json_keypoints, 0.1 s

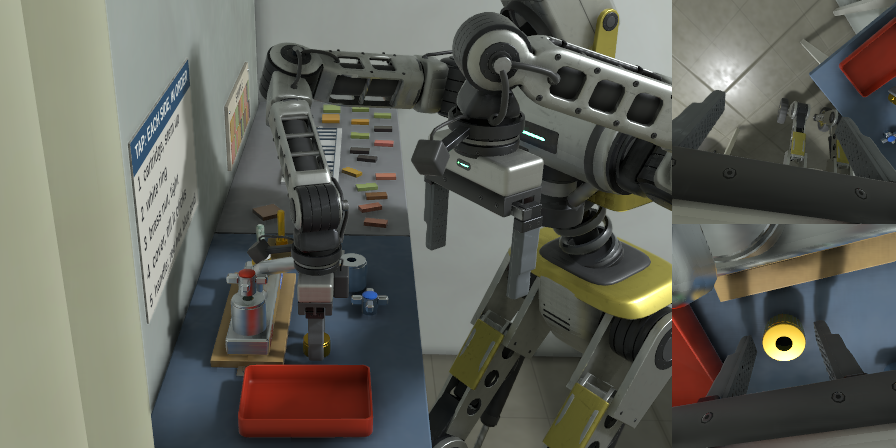R 444 -54 22, 0 0 -100, -58 -82 0, 58. L 478 292 316, 0 0 -100, 0 -100 0, 110. Base. Camera 1023 858 728, -50 -75 -43, -83 56 0
{"right": {"points": [443.8, -54.0, 142.5, 466.4, -22.2, 22.5, 421.4, -86.1, 22.5]}, "left": {"points": [477.8, 292.5, 436.4, 477.7, 227.4, 316.4, 477.7, 357.4, 316.3]}, "base": [0.0, 0.0, 0.000]}

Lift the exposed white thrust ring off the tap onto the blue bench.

{"right": {"points": [443.6, -56.2, 181.5, 466.4, -24.4, 61.5, 421.4, -88.3, 61.5]}, "left": {"points": [477.4, 292.5, 436.6, 477.4, 227.5, 316.6, 477.4, 357.5, 316.5]}, "base": [-0.2, 0.0, 0.000]}
